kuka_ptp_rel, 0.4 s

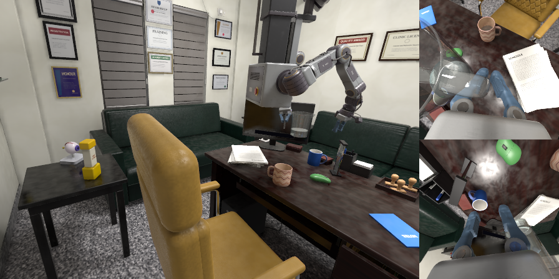R joints 128 -14 1 92 -26 -35 -87, 411 -85 295, -9 20 -97, -92 -40 0, 34. L joints 128 4 -13 142 -44 -13 -146, 186 112 296, -26 -65 -72, -77 58 -25, 4. Torso joints 630. Base. Camera -436 -1123 578, 11 94 -32, 99 -10 4

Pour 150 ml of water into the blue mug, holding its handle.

R: PTP_REL {A1 0.01, A2 -0.04, A3 0.06, A4 0.05, A5 0.01, A6 0.05, A7 0.04}
L: PTP_REL {A1 0.01, A2 0.04, A3 -0.11, A4 0.06, A5 0.02, A6 -0.03, A7 -0.12}
L: GRIP(0.2)
SET_base({forward 26.2, left -33.8, turn_left 10.64})
